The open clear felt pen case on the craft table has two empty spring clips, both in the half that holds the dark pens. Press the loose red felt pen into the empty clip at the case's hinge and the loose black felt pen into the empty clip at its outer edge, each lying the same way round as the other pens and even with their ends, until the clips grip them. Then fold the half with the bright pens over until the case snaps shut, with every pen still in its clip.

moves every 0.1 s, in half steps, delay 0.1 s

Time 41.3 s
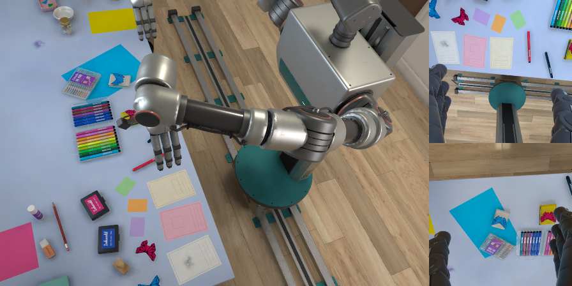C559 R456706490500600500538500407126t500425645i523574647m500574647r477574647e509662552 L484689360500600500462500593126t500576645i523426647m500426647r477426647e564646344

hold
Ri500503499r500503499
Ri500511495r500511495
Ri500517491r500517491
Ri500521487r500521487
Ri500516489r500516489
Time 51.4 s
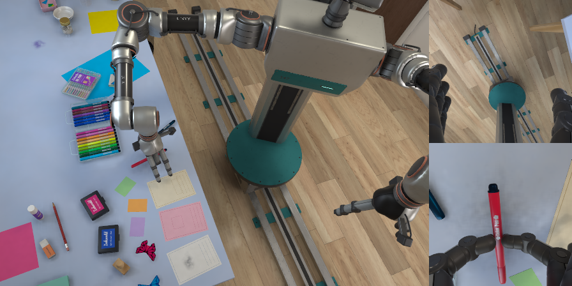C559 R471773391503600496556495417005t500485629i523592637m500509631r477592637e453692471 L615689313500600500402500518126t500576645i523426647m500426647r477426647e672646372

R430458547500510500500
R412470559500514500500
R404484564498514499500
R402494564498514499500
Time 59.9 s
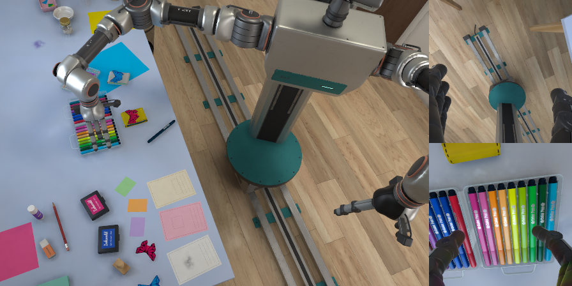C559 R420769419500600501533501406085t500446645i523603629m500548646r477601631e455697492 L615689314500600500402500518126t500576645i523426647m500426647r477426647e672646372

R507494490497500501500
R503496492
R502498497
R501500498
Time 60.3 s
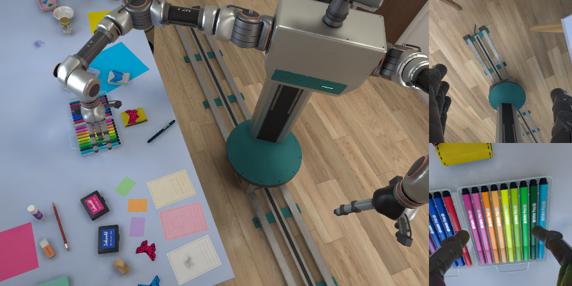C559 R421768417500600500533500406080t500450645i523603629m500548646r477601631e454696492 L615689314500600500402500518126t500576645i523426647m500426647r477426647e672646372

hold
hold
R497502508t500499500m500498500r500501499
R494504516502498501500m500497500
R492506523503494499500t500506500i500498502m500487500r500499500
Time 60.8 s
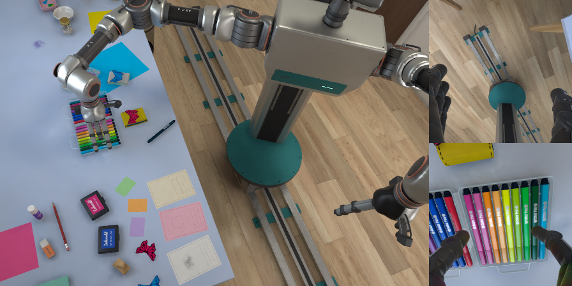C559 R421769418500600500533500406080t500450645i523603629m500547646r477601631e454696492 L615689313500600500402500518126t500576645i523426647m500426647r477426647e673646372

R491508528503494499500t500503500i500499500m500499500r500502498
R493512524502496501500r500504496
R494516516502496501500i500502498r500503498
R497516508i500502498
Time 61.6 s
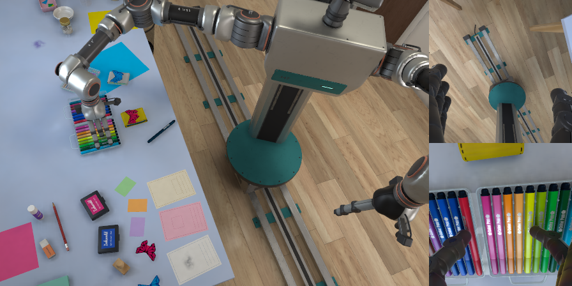C559 R419774423499600502538502407075t500452645i523599633m500545646r477602630e455697495 L615689314500600500402500518126t500576645i523426647m500426647r477426647e673646372

R500512500i500504496m500501501
Ri500502498
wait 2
Rt500503500m500496500r500501499
Rt500507500i500497502m500490499r500499500
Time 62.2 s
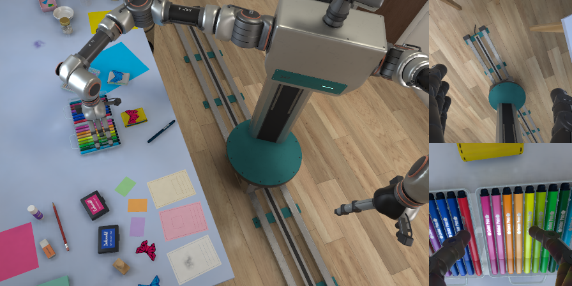C559 R419774423499600502538502407075t500452645i523602629m500544646r477601630e455697495 L616689314500600500402500518126t500576645i523426647m500426647r477426647e673646372

Ri500495504r500498502
Ri500495504r500498501
Rt500507500m500491498
Ri500496503r500499500
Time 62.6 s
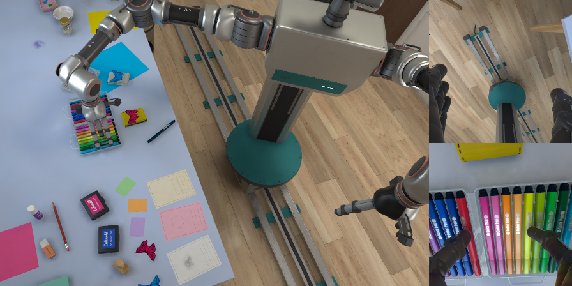C559 R419774423499600501538502407071t500453645i523598633m500542645r477597634e455697495 L616689314500600500402500518126t500576645i523426647m500426647r477426647e673646372

Ri500496503
Ri500496503r500502498
Ri500496503r500503498
Ri500496503r500503498
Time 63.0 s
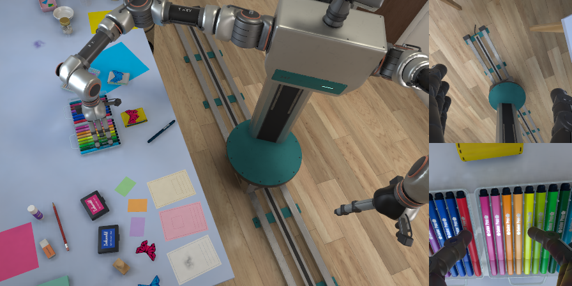C559 R419774423499600502538502407071t500454644i523593636m500542644r477592638e455697495 L616689314500600500402500518126t500576645i523426647m500426647r477426647e673646372

Ri500496503r500502498
Ri500496502
Ri500496502r500499500
Ri500500499r500497502
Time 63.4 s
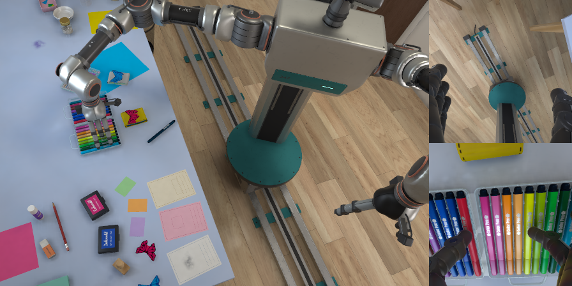C559 R419774423499600502538502407071t500454644i523588640m500542644r477594636e455697495 L615689314500600500402500518126t500576645i523426647m500426647r477426647e673646372

Ri500504498r500498501
Ri500506497r500500501
Ri500505497r500502499
Rr500502498
Ri500502499r500502498
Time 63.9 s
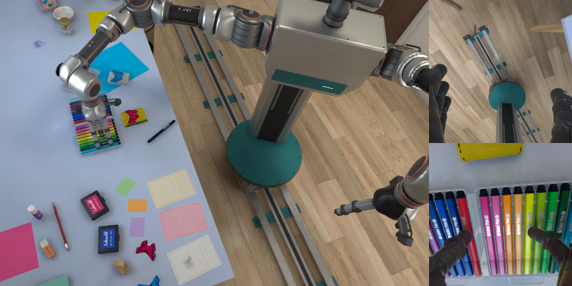C559 R419774423499600502538502407071t500454644i523593637m500542644r477594637e455697495 L615689314500600500402500518126t500576645i523426647m500426647r477426647e673646372

Ri500502499
hold
Ri500503498
hold
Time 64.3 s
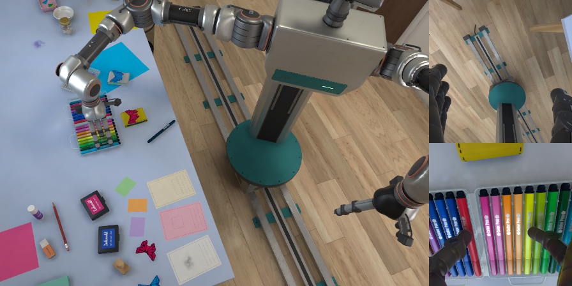C559 R419774423499600502538502407071t500454644i523595636m500542644r477595635e455697495 L615689314500600500402500518126t500576645i523426647m500426647r477426647e673646372

hold
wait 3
Ri500499500
hold
Ri500498501
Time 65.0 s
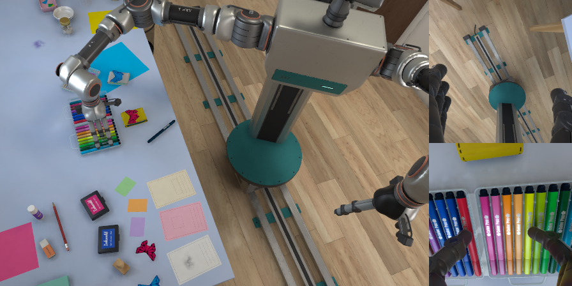C559 R419774423499600502538502407071t500454644i523598633m500542644r477595635e455697495 L615689314500600500402500518126t500576645i523426647m500426647r477426647e673646372

Ri500498501
hold
Ri500499501
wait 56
Rt500509501m500494503
Rt500514501m500495503
hold
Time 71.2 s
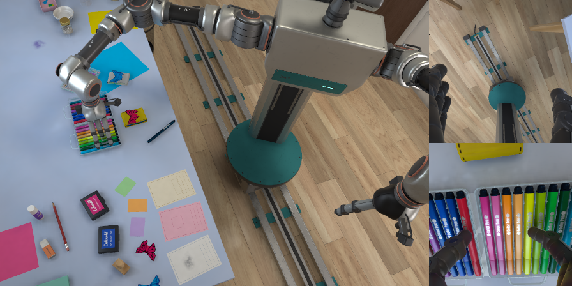C559 R419774423499600502538502407071t500454645i523595635m500543645r477595635e455697495 L615689314500600500402500518126t500576645i523426647m500426647r477426647e672646372

Rt500513500m500494503
Rm500492502
Rt500510499
Rt500508500m500493501
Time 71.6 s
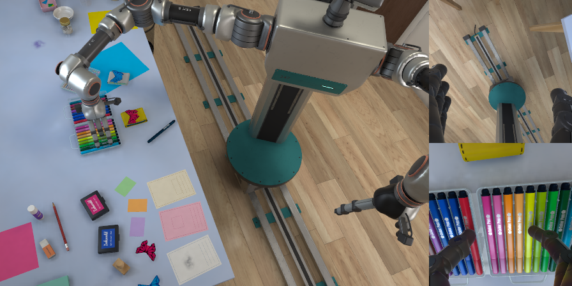C559 R419774423499600501538502407067t500459646i523595635m500543648r477595635e455697495 L616688314500600500402500519126t500576645i523426647m500426647r477426647e672646372

Rm500495501
Rt500507500
Rt500506500m500496500
Rm500497500
Rt500505500
Rm500498501
R499512502
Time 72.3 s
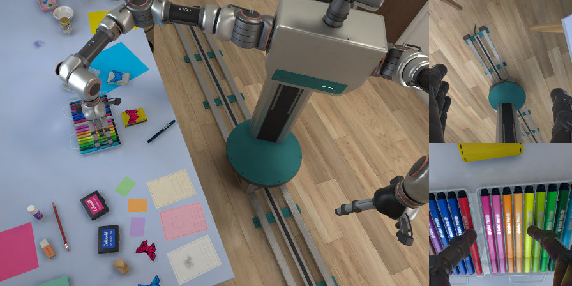C559 R419773423499600502538502407065t500460646i523595635m500542648r477595635e455697495 L616689314500600500402500518126t500576645i523426647m500426647r477426647e673646372

R499510502t500504500
R500506500m500499501
R500500500m500499501
R500494500t500504500m500500501e504508505
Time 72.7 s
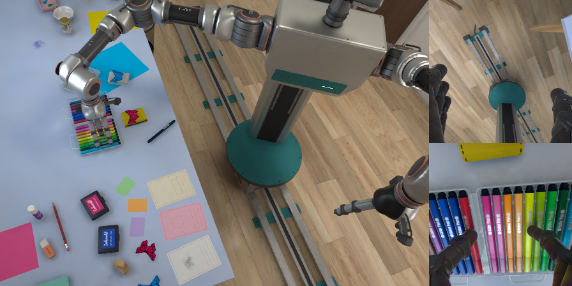C559 R419773423499600502538502407064t500461646i523595635m500543648r477595635e455697495 L615689314500600500402500518126t500576645i523426647m500426647r477426647e673646372

R500486500
R500478500t500509500m500493501
R500474500
R500476500
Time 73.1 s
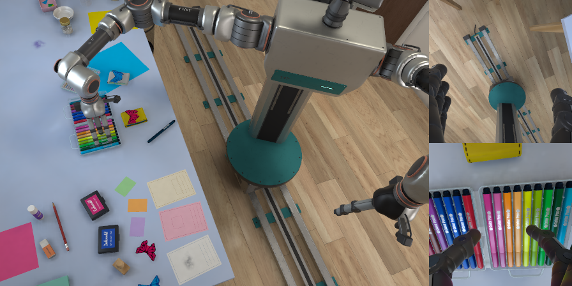C559 R419770423499600502538502407055t500467646i523595635m500540650r477595635e455698496 L615688314500600500402500518126t500576645i523426647m500426647r477426647e672646372

R500484500t500503499
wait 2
R500500500
hold
Rt500493500i500495504m500507498r500506495
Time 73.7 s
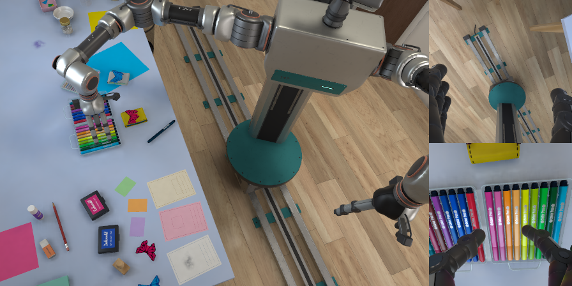C559 R419767423499600502538502407047t500471645i523595635m500536650r477595635e455698497 L615689314500600500402500518126t500576645i523426647m500426647r477426647e672646372

Rt500479501i500487508m500514500r500508493
Rt500486502m500514500
Rt500484500i500487507m500514499
Rt500481498i500486506m500514498
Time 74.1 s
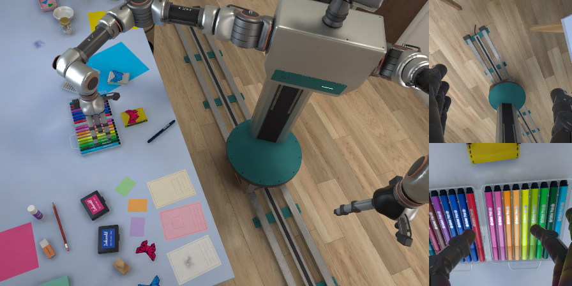C559 R419767423499600502538502407074t500457646i523584642m500549650r477602629e455698497 L615689314500600500402500518126t500576645i523426647m500426647r477426647e672646372

Rt500480497i500486506m500514498
Rt500483497i500486505m500514497r500501500
Rt500488498i500487504m500514496
Rt500491499i500490503m500514496
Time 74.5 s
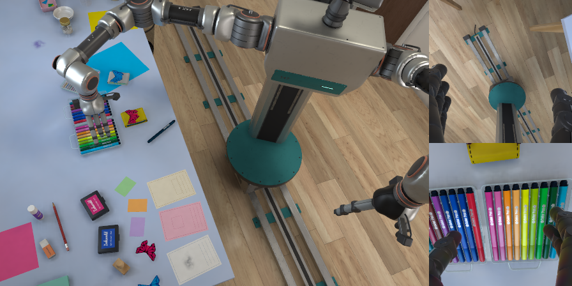C559 R419767423499600502538502407109t500438644i523568649m500565647r477604627e455698497 L615689314500600500402500518126t500576645i523426647m500426647r477426647e672646372

Rt500493499i500492501m500514495
Rt500493499i500494501m500513494
Rt500493498i500496500m500513493r500501499
Rt500493498i500495500m500512494
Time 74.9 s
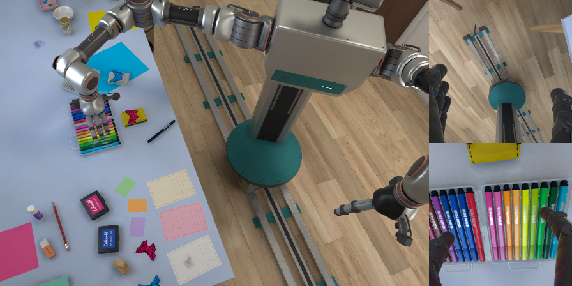C559 R419767423499600502538502407126t500430643i523558651m500582641r477604628e455698497 L615689314500600500402500518126t500576645i523426647m500426647r477426647e672646372

R500500500500498500500t500493498
R500500500500488500500t500493498i500496500m500506497
R499500502500476500500t500493498i500496499m500506497
R498500503500462500500t500493498i500496499m500505497
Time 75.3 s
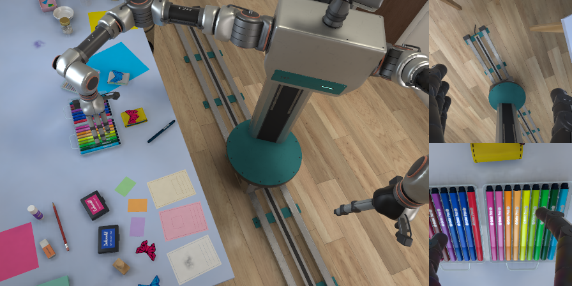C559 R419767423499600502544502410126t500422641i523553651m500592636r477604628e455698497 L615689314500600500402500518126t500576645i523426647m500426647r477426647e672646372

R498500506498452499500t500493497i500496499m500505496
R498500506498446499500t500493497i500495499m500505496
R498500506500444500500t500493496i500495499m500504497
R498500506500446500500t500494497i500495499
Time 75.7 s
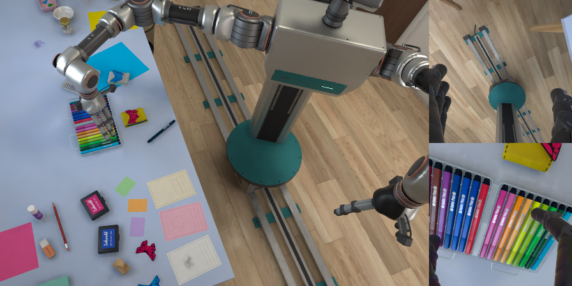C559 R419767425499600501574501433126t500414638i523546650m500599631r477604628e456698498 L615689314500600500402500518126t500576645i523426647m500426647r477426647e672646372

R497500505500446500500t500495497i500495499m500502499
R497500505500444500500t500496498i500495499m500502499e502506504
R498500506500444500500t500496498i500495499m500502498
R499500504498446499500t500497498i500496498
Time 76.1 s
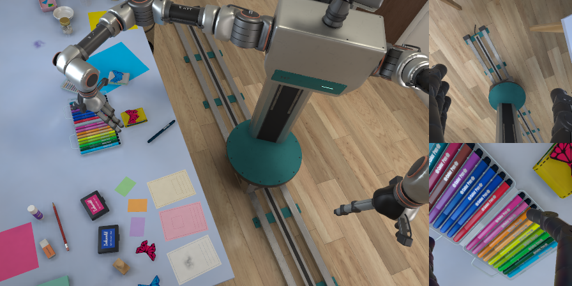C559 R418767426499600500595501470126t500408635i523540648m500602629r477604628e456699499 L615689314500600500402500518126t500576645i523426647m500426647r477426647e672646372

R499502504500446500500i500496498m500501499
R498500506500446500500i500498499
R498500506501446498500
R497504505501450498500
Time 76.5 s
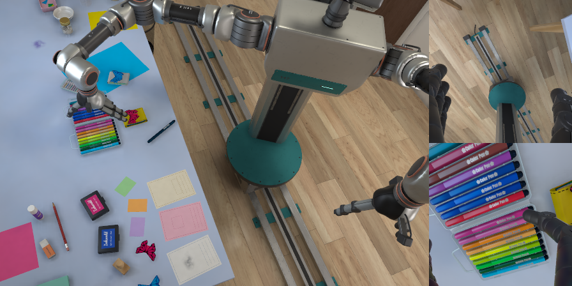C559 R418767427500600500599500512126t500406633i523536647m500603628r477604628e456699500 L615689314500600500402500518126t500576645i523426647m500426647r477426647e672646372

R498508503500458500500e502508501
R499510502500476500500
R500510500500490500500
R500508500
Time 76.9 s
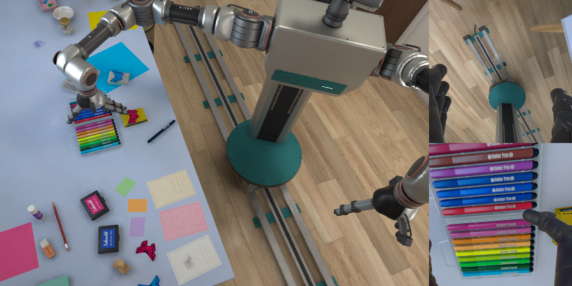C559 R418768428500600500593500537126t500406633i523536647m500603628r477604628e456700500 L615689314500600500402500518126t500576645i523426647m500426647r477426647e672646372

hold
hold
hold
R507504504
R514508507
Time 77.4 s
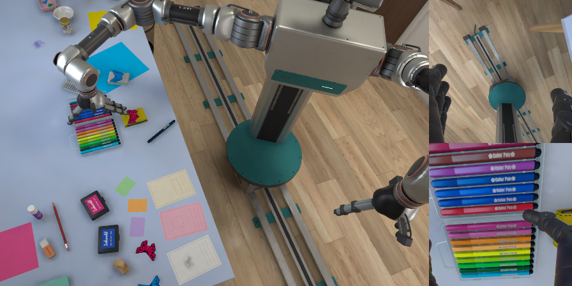C559 R418769428500600500592500538126t500406633i523536647m500603628r477604628e456700500 L615689314500600500402500518126t500576645i523426647m500426647r477426647e672646372

R519510508
R521512509
R514512504
R504510501
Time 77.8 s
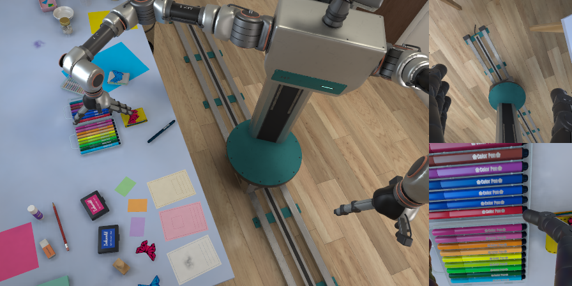C559 R422772430500600500593500538126t500406633i523536647m500603628r477604628e457701503 L615689314500600500402500518126t500576645i523426647m500426647r477426647e672646372

R502510501
R502508501
R500508500
R500506500
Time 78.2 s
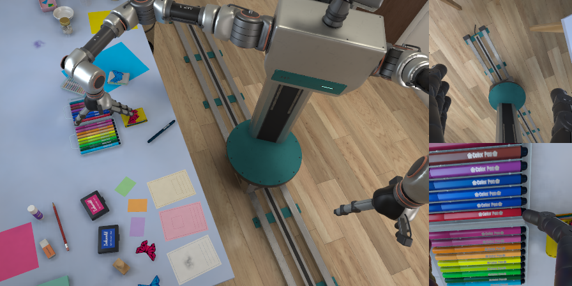C559 R422773430500600500593500538126t500406633i523536646m500603628r477604628e457701503 L615689314500600500402500518126t500576645i523426647m500426647r477426647e672646372

R500506500
Ri500502501
Ri500504502
hold
R498504499i500505502
R498498499i500506501
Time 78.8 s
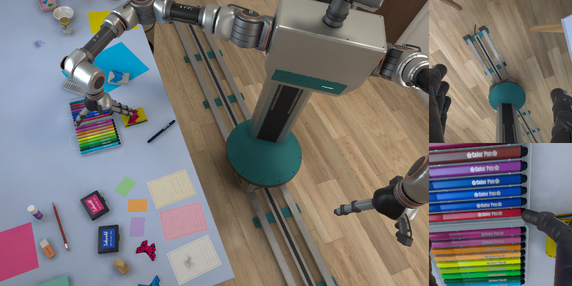C559 R422774430500600501592499538126t500406633i523535647m500603628r477604628e457700503 L615689314500600500402500518126t500576645i523426647m500426647r477426647e672646372

R499492502i500507501
R498492503i500505500
R499496504i500501499
R499502504i500497499
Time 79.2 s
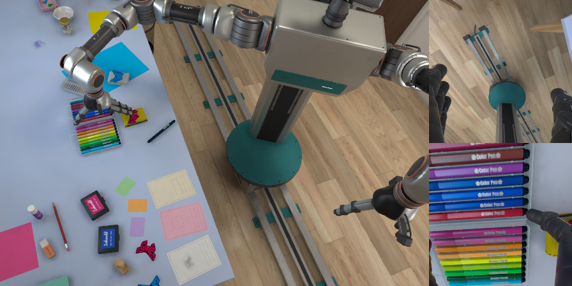C559 R422772430500600500592500538126t500406633i523541648m500603628r477604628e457701504 L615689314500600500402500518126t500576645i523426647m500426647r477426647e672646372

R499508502i500496499
R498510499i500496500
R500508500
Ri500497500
